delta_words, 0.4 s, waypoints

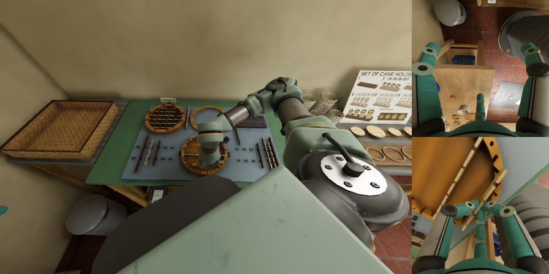R 14 573 284, 0 100 5, 12 5 -99, 1, tips 0 -11 146, 4 5 145, -7 5 145. L -515 329 10, 0 100 0, 86 0 51, 142, tips 0 82 147, 71 -41 147, -71 -41 147. Base. Head -30 53. Camera 645, 0 80 60, 100 0 0

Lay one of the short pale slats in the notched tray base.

R left 21 down 12 near 8 cw 8 tipleft 1 close 1t500514492i485490489m514491490 L right 0 tipaway 0 B500500500
